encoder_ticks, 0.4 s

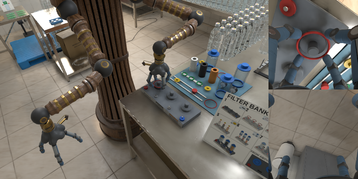R joints -16 58 89 88 -57 -89 -62, 625 -554 -7, 0 0 -100, 99 -17 0, 195, tips 0 -110 179, 109 0 179, 0 109 179, -109 0 179. L joints 54 71 -106 125 65 -89 68, 516 171 70, 0 0 -100, -100 9 0, 74, tips 0 46 179, 47 0 179, 0 -47 179, -47 0 179. Torso joints 445. Base. Camera 1322 -325 924, -68 26 -69, 43 90 -8
1861,2704,3063,3049,1398,1030,1348,195,0,-110,179,109,0,179,0,109,179,-109,0,179,2663,2850,842,3466,2785,1041,2827,74,0,46,179,47,0,179,0,-47,179,-47,0,179,445,0,0,2048

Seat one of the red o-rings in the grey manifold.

1861,2704,3063,3049,1398,1030,1348,195,0,-110,179,109,0,179,0,109,179,-109,0,179,2668,2840,829,3457,2768,1053,2820,72,0,46,179,45,0,179,1,-46,179,-46,0,178,445,0,0,2048
